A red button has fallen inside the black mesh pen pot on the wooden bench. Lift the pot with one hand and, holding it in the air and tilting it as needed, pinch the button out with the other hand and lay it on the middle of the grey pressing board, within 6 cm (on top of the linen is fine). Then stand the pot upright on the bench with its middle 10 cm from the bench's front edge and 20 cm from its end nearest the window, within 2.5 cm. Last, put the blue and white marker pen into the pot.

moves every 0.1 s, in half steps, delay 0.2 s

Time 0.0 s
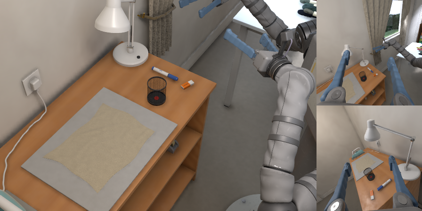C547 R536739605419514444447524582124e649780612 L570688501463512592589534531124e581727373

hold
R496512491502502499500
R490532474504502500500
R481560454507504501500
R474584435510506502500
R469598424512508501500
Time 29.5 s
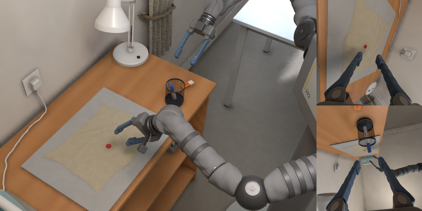C547 R532769563452553430582500443060e635700632 L475790480438573529434432531045e573747400

hold
hold
hold
R500500500
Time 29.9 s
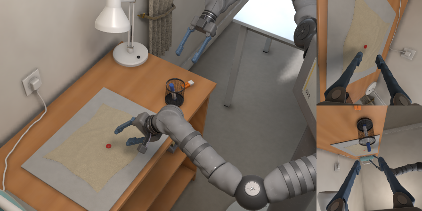C547 R533768564452553430583500444060e637698632 L475790480438573529434432531045e573747400

hold
hold
hold
hold
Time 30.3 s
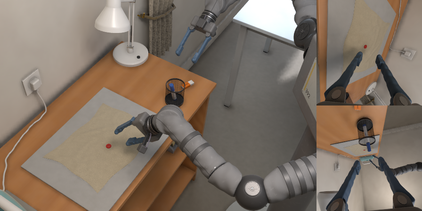C547 R533768564452553430583500444060e637698632 L475790480438573529434432531045e573747400

hold
hold
hold
hold
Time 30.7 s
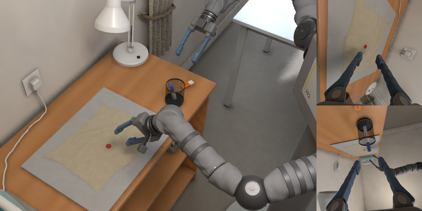C547 R533768564452553430583500444060e637698632 L475790480438573529434432531045e573747400

done
